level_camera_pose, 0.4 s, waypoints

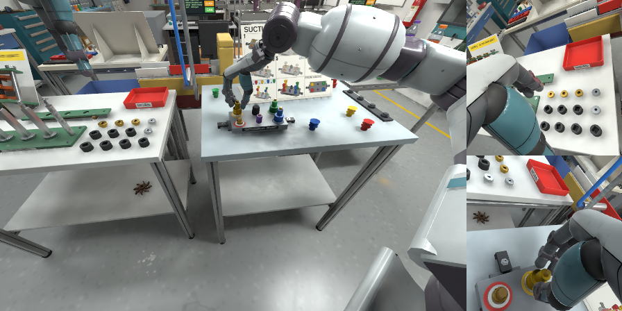R 17 298 567, 2 100 1, -79 1 62, 21, tips 21 38 153, 34 79 154, 9 79 154. L -333 113 410, 0 100 0, 62 0 -78, 119, tips 22 14 152, 30 -130 154, 6 -130 154. Base. Camera 378, 0 71 71, 100 0 0
R504575392502600501421501562021t500500500i500500500m500500500 L417528353500600500562500422119t500500500i500500500m500500500 B500500500

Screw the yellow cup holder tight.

R504575392501600500400501499021t499500500
